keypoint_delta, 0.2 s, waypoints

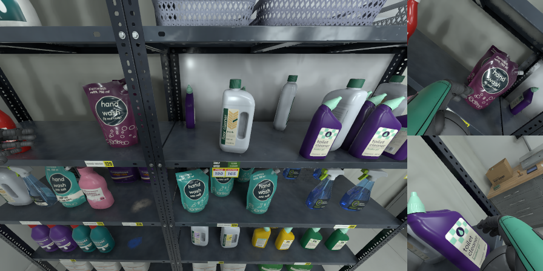R 777 225 353, -2 25 97, 100 0 2, 96, tips 15 -17 120, 21 111 122, 4 112 123, -12 112 119, -28 108 100. L -389 146 241, 80 26 54, 56 0 -83, 96, tips 15 17 120, 21 -109 123, 4 -112 123, -13 -112 119, -28 -109 99. Base. Camera 300, 0 46 89, 100 0 0

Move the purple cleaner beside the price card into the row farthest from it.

R524500510498500499498502501t500499499i500500499m500500500r500500499l500501500 L500500500498500504503500497t500501500i500499498r500501500l500500500 B500500500
